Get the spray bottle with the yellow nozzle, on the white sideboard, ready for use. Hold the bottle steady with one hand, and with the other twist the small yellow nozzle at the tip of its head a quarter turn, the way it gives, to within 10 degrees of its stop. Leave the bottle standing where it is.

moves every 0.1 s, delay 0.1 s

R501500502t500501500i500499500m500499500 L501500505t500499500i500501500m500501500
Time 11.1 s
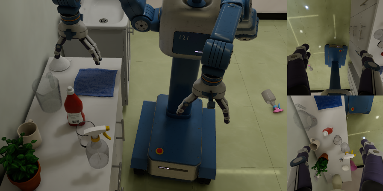C545 R442661458500600501599500486126t500425646i512574647m488574647e461602541 L547675406500600500401500513126t500575645i512426647m488426647e577620486

Rt500512500i500488500m500488500 L499499505500502501500t500488500i500512500m500512500
R500499502500501500500 L500500505499503502500
R501500499500503500500t500511499i500489499m500489499 L500501505498507505500t500489500i500511500m500511500
R502501496500506500500t500507499i500490499m500490499 L498502505496512510500t500492499i500510499m500510499
R504503491500510500500t500506500i500489500m500489500 L496504505494517515500t500494500i500511500m500511500
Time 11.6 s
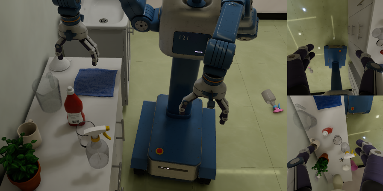C545 R442660457500600501599500483106t500438646i512561647m488561647e462602541 L546675406495600498402496520107t500563646i512439647m488439647e578618487

R506505486499513500500t500506500i500488500m500488500 L493505505493520518500t500494500i500511500m500511500
R508507482499516500500t500506500i500488500m500488500 L490507504492521521500t500494500i500512500m500512500
R508510479500519500500t500507500i500495500m500495500 L487509504492520523500t500493500i500512500m500512500
R509512477500520500500t500508500i500495500m500495500 L483510505491518523500t500492500i500505500m500505500
R509514476499520500500t500509500i500497500m500497500 L480512505490518524500t500492500i500505500m500505500
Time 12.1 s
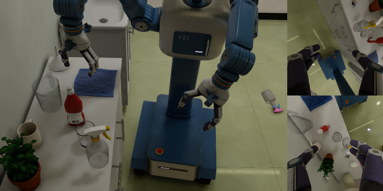C545 R445664447500600501590501457083t500447646i512546647m488546647e466602531 L540679407459591493422468553080t500553646i512456647m488456647e583610493

R508515478499519500500t500499500i500499500m500499500 L478513506490516524500t500491500
R508516478499520500500t500505500i500492500m500492500 L476514507489515525500t500502500i500502500m500502500
R509518478499520500500t500503500i500499500m500499500 L474516507488514525500t500495500i500508500m500508500
R509520477499520500500i500499500m500499500 L473517506487513525500t500497500i500501500m500501500
R508522477500520500500t500504500i500498500m500498500 L472518506485511524500
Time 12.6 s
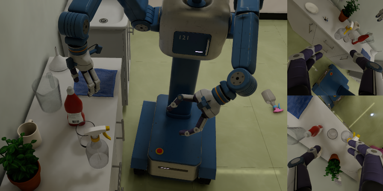C545 R450673434500600501570501428070t500454646i512541647m488541647e471606518 L527686409423564494457455578068t500546646i512461647m488461647e586612490

R508524477500520500500t500502500i500501500m500501500 L470520507484510525500t500499500i500499500m500499500
R508525478499520500500t500501500 L470521507483510525500t500499500i500498500m500498500
R509526478499520500500 L471522507482509525500
R508526479499519500500 L472522506481508523500
R508525481499517500500 L472523507479508523500
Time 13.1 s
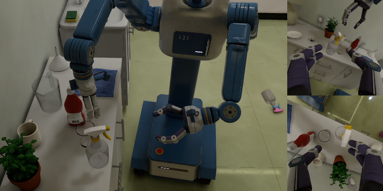C545 R454686420500600501539501408069t500456646i512542647m488542647e475614504 L511696411403524496489469595066t500543646i512459647m488459647e582625478

R506520486499514500500 L476521506480506520500
R504516491499510500500 L480519506481505517500
R503510496499507500500 L486513505485503513500
R502504500 L492507505492502508500
R501500502 L497502504497501503500
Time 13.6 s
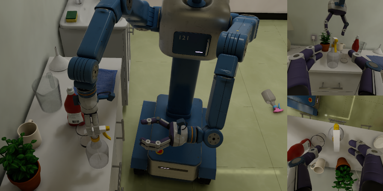C545 R457696413500600500520500402069t500456646i512542647m488542647e477621495 L501706412400494503503499600066t500543646i512459647m488459647e576648468

hold
L500498503
hold
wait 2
R500499504
R500498505 L500497504
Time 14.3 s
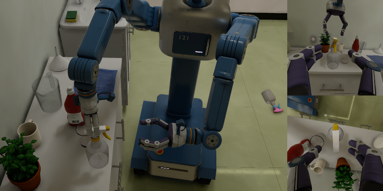C545 R457696413500600500520500402069t500456646i512542647m488542647e477621495 L500706412400493504504500600066t500543646i512459647m488459647e576650467

L500497505
hold
hold
hold
R500500503
Re501521480 L500499503e505520491
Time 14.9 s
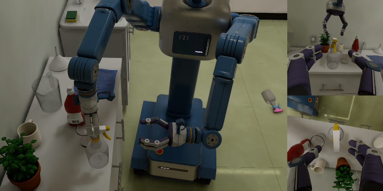C545 R457695413500600500520500402069t500456646i512542647m488542647e477621495 L500706413400493504504500600066t500543646i512459647m488459647e576649468

R500500504e500518480 Le506519490
Re500514480 L500499503e506518489
Re500513479 Le506518489
Re500511479 Le506518489
Re500510478 Le507518489
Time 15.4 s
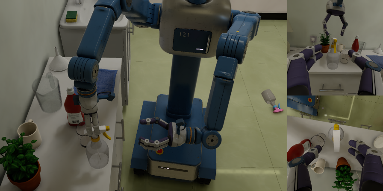C545 R457695413500600500520500402069t500456646i512542647m488542647e476618495 L500706413400493504504500600066t500543646i512459647m488459647e576649467

Re500508478 Le507518490
Re500508478 Le507518490
Re500509478 L500499504e507519491
Re500509478 L500498504e507519492
Re501510478 Le507520493
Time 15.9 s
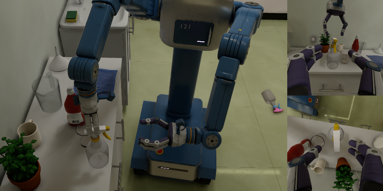C545 R457696413500600500520500402069t500456646i512542647m488542647e476610493 L500706413400493504504500600066t500543646i512459647m488459647e577647464

R500499503e501511478 Le507521494
Re501511479 Le507521495
R500498503e501512479 L501497504e507522496
Re501515480 Le507522497
R500499503500501501500 L500497504
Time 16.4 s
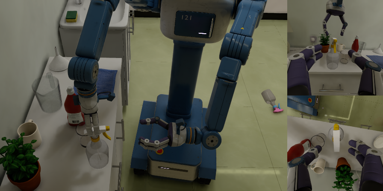C545 R457695413500600500521500402069t500456646i512542647m488542647e475603491 L500706413400493504504500600066t500543646i512459647m488459647e578646463

R500498503e502521483 Le506523499
hold
hold
hold
hold
R499501503500500499500t500505500i500495500m500495500 Lt500493500i500507500m500507500
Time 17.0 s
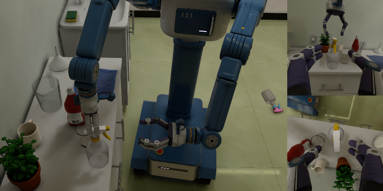C545 R457696413500600500520500402069t500456646i512542647m488542647e475602490 L500706413400493504504500600066t500543646i512459647m488459647e578646463

R499506503500500498500 Lt500488500i500512500m500512500
R499515503501500496500i500495500m500495500 Lt500488500i500512500m500512500
R499523502501501493500t500505500i500495500m500495500 Lt500498500i500502500m500502500
R498528502501501492500t500505500i500495500m500495500 Lt500493498i500505499m500505499
R497531503501501491500t500503500i500498500m500498500 Lt500497499i500502499m500502499
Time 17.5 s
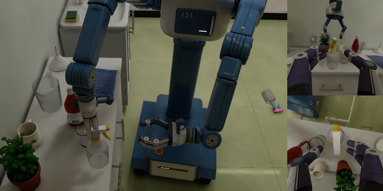C545 R457700413504600501520501402061t500461646i512538647m488538647e473606488 L500706413400493503503500600046t500532646i512469647m488469647e578646463

R498530504501500492500t500507498i500494499m500494499 Lt500491498i500507499m500507499
R499528505501500492500t500505500i500495500m500495500 Lt500499500i500502500m500502500
R500519505501500494500t500505500i500495500m500495500 Lt500497500i500503500m500503500
R501511505501500497500t500500501i500499500m500499500 Lt500502501i500499501m500499501
R501503505t500506499i500495499m500495499
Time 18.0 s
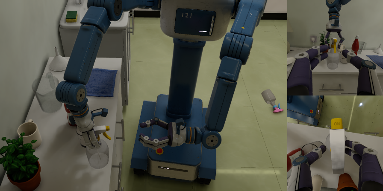C545 R456716413519598504520500402046t500468645i512531646m488531646e468620484 L500706413400493503503500600036t500527644i512473646m488473646e578646463

Rt500501500i500500501m500500501
R501500507t500505499i500496500m500496500
Rt500499501i500500501m500500501
Rt500504501i500495500m500495500 Lt500495500i500505500m500505500
Rt500504501i500495500m500495500
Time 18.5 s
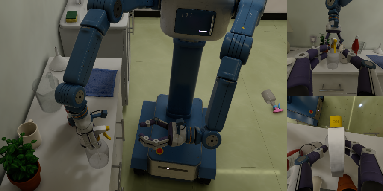C545 R456717413521598504520500402039t500472645i512528647m488528647e468621483 L500706413400493504504500600038t500528645i512472647m488472647e578646463

Rt500505500i500495500m500495500 Li500505500m500506500
Rt500506500i500495500m500495500 Lt500499500i500501500m500501500
Rt500506500i500495500m500495500 Lt500496499i500504499m500504499
Rt500506500i500495500m500495500 Lt500498500i500503500m500502500
Rt500506500i500495500m500495500 Lt500496499i500504499m500504499
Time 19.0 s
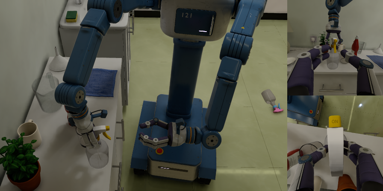C545 R456717413521598504520500402024t500480646i512521647m488521647e468621483 L500706413400493504504500600027t500522645i512478646m488478646e578646463

Rt500501500i500499500m500495500 Lt500492498i500507498m500507498
Rm500495500 Lt500499500i500502500m500502500
Rt500505498i500496499m500498499 Lt500502501i500499501m500499501
Rt500511496i500492498m500495498
Rt500513495i500491497m500494497
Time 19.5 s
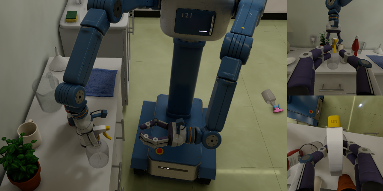C545 R456717413521598504520500402021t500480646i512520647m488517647e468621483 L500706413400493504504500600019t500519644i512482646m488482646e578646463

hold
Rt500511496 L499498504m500499500
Rm500493497 L497497504
Ri500491497m500492497 L495497504
L494497504
Rt500511496 L492497504
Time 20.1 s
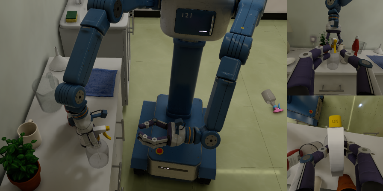C545 R456717413521598504520500402019t500483645i512519647m488518646e468621483 L499706413400493504504500600023t500521645i512480647m488480647e578646463

L490497504500501501500
Rt500512496i500490497 L489497504
Rm500491497 L489497505
R502499507501501500500 L489496505
R503498507 L490496505
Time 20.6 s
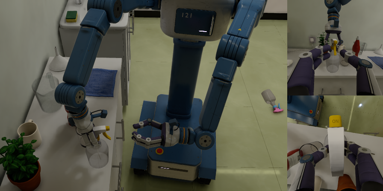C545 R456717413521598504520500402019t500483646i512519647m488518646e468621483 L494706413400492504504500600024t500521645i512480647m488480647e576649464

R504497506500503501500t500512495i500489496 L490497505
R506497505500505502500 L490497505
R509496504500506503500t500513495m500490497 L492497506500501500500
R511497504500507504500 L494497506
R510498504500506503500i500488496 L496497506
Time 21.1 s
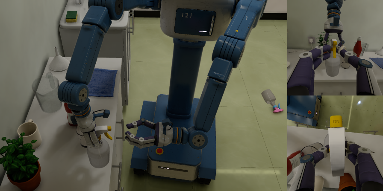C545 R458716412518598502514500401019t500483645i512519647m488518646e470618484 L488705413400492505505500600024t500521645i512480647m488480647e573652465

R507500504499505503500m500490496 L497497506500500500500
R504500503499503502500
R502500503500502501500
R500500503
hold
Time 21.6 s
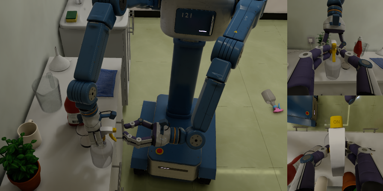C545 R461716413514599501507500400018t500483645i512519647m488517647e472615484 L486705413400492505505500600024t500521645i512480647m488480647e573653466

hold
hold
L499497507
L497497507
L492497508501500499500
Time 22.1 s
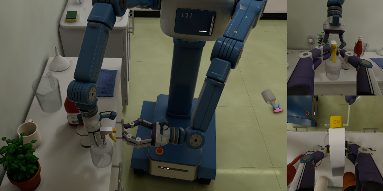C545 R461716413514599501506500400018t500483645i512519647m488517647e472615484 L486705413400492505505501600024t500521645i512480647m488480647e573653466

L488496508
L486495508
L487495508
L491495508
L496495509t500496500i500505500m500505500
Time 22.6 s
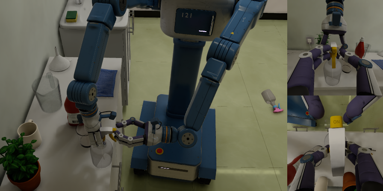C545 R461716413514599501506500400018t500483645i512519647m488517647e472615484 L478705413400493505505500600024t500521645i512480647m488480647e570655468

L500495509
Lt500496500i500506500m500505500
Lt500496500i500506500m500506500
Lt500496500i500506500m500506500
Lt500496500
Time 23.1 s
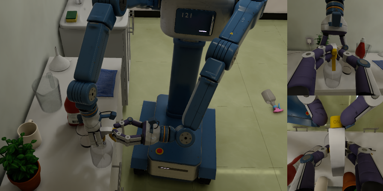C545 R461716413514599501506500400018t500483645i512519647m488517647e472615484 L477704413400493505505500600012t500516645i512487647m488486647e569656468

Lt500496500m500501499
Lt500497498i500503498m500504498
Lt500491496i500508496m500509496
Lt500486493i500512494m500514494
R500499503 L503498509502501500500t500486493m500515494
L503498509506501500500t500484493i500510496m500517493
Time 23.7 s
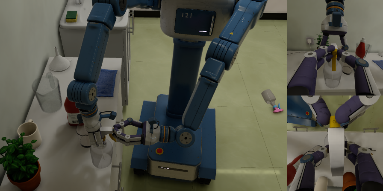C545 R461716413514599501506500400018t500483646i512519647m488517646e472615484 L477704413400493504504500600005t500512645i512492645m488487647e569656468

L503498510512501499500t500487494i500507497m500515494
L503497510526502499500t500490496i500504499m500514495
L503497510539504498500t500489495i500503499m500516493
L504498511546504498500t500488494i500505498m500515494
L504499511545504498500t500486493i500506497m500517493
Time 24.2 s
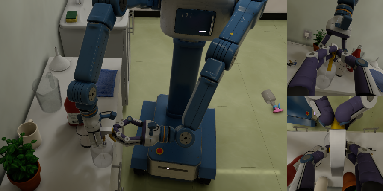C545 R461716413514599501506500400018t500483646i512519647m488517646e472615484 L477704412400493504506475597003t500511644i512497644m488486648e570657468

L503498510535503498500t500488495m500514495
L504498509521502499500t500489496i500504499
Lt500492497i500501500m500512496
Lt500495498i500498501m500510496
L503498510t500496498m500509497
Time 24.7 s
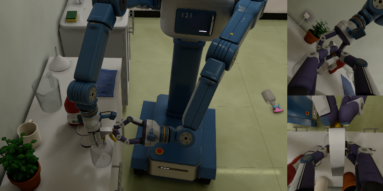C545 R461716412514599501506500400018t500483646i512519647m488517646e472615484 L477704412400493505508426567000t500510644i512499644m488487647e570656468

Lt500497498i500498501m500508497
Lt500497499i500498501
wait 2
L504498511
Lm500507497
L503498510
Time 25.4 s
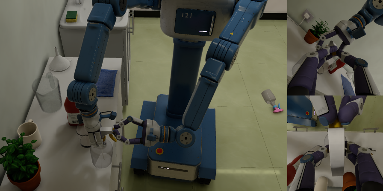C545 R461716412514599501506500400018t500483646i512519647m488517646e472615484 L477704413400493505508426567001t500511645i512498644m488487648e570656468

Li500498501
Lm500507498
L503498509503501499500
L503498509507501499500m500508498
L504498510515501499500
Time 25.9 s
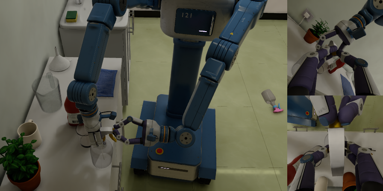C545 R461716412514599501506500400018t500483646i512519647m488517646e472615484 L477704413400493505508426566002t500511645i512497644m488487648e570656468

L504498510526502499500
L503498509535503498500
L503498508539503498500
L503497509539503498500m500507497
L503497509538502498500t500497499
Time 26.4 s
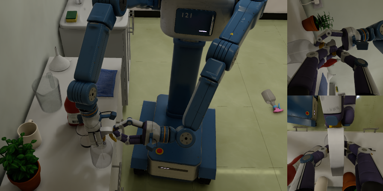C545 R461716412514599501506500400018t500483646i512519647m488517646e472615484 L477704412400493505507402518001t500511645i512497644m488487648e570657468

L503497509531502499500
L503497509520502499500
L503498510511501499500i500497502
Li500496502m500507498
L503497510
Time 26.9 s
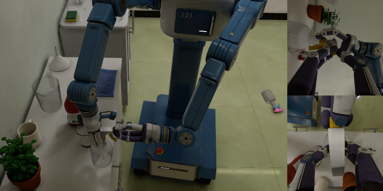C545 R461716412514599501506500400018t500483646i512519647m488517646e472615484 L477704412400494505505402480001t500511645i512498644m488487648e570656468

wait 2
Li500497501
hold
L503497509t500498499
hold
Lm500506498
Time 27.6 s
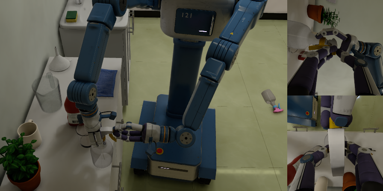C545 R461716413514599501506500400018t500483646i512519647m488517646e472615484 L477704412400494505505402479002t500511645i512497644m488487648e570656468

Lt500497499
Lm500507498
Li500498501m500505498
Lt500499499i500499500m500502499
Lt500501500m500499500
Lt500504500i500496500m500497500
Lt500506500i500494500m500495499
Lt500511501i500482502m500489499
Lt500508500i500478502m500490498
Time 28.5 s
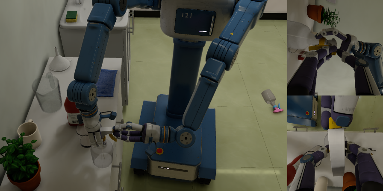C545 R461716412514599501506500400018t500483646i512519647m488517646e472615484 L477704412400494505505402479007t500514645i512496643m488484648e570656468

Li500478503m500493499
Lt500502500i500492501m500499499
Li500500501m500502500
Li500504500
hold
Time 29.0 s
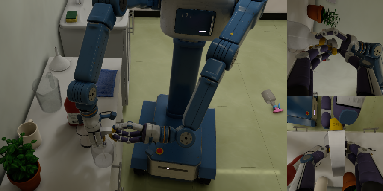C545 R461716412514599501506500400018t500483646i512519647m488516646e472615484 L477704412400494505505402479029t500523645i512475646m488476646e570656468

L504498510i500502500
Ri500487495m500492497 L507498509
L512499509
R500497503 L520499508
R499496504500499500500 L527500507
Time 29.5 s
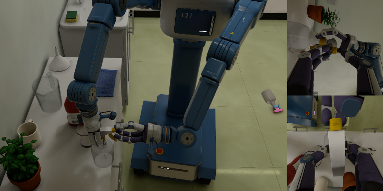C545 R461716412514599501506500400018t500483646i512519647m488516646e472615484 L479704412400494504505402479027t500523645i512478646m488478646e570655467

R497496504500498499500 L530500506
R494497504500496498500 L529501506501500500500
R491499504500495497500 L522501506
R490500504500494496500 L514500506
R492502506501494496500 L506499506
